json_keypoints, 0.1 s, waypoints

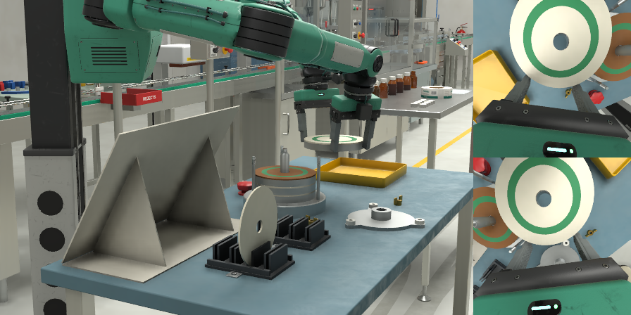R 624 -164 153, -8 17 -98, 92 39 -1, 79. L 566 -26 150, 7 -16 -98, -92 -39 0, 79. Base. Camera 343 -1879 477, 0 98 -20, 100 -1 0
{"right": {"points": [633.4, -183.7, 271.0, 578.0, -183.2, 153.6, 669.2, -144.4, 152.6]}, "left": {"points": [557.4, -6.9, 268.5, 519.8, -45.9, 150.5, 611.3, -6.8, 150.4]}, "base": [0.0, 0.0, 0.000]}

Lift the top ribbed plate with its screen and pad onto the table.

{"right": {"points": [660.6, -161.5, 243.2, 606.2, -163.5, 125.8, 690.5, -115.7, 125.9]}, "left": {"points": [570.1, -3.5, 242.7, 540.1, -48.9, 125.2, 624.8, -0.8, 125.4]}, "base": [0.7, 0.6, 0.000]}
